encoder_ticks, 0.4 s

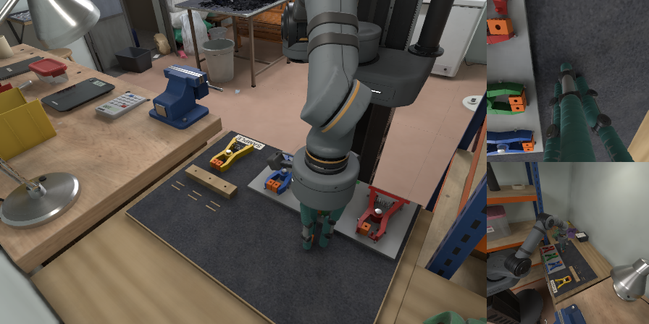R joints 34 -66 50 82 -15 56 -116, 564 146 34, 0 0 -100, 73 68 0, 21. Torso joints 763. Base. Camera 902 260 529, -59 -48 -65, -59 81 -7
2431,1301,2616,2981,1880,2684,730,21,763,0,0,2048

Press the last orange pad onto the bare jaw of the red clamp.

2429,1303,2606,2983,1877,2694,727,9,763,0,0,2048
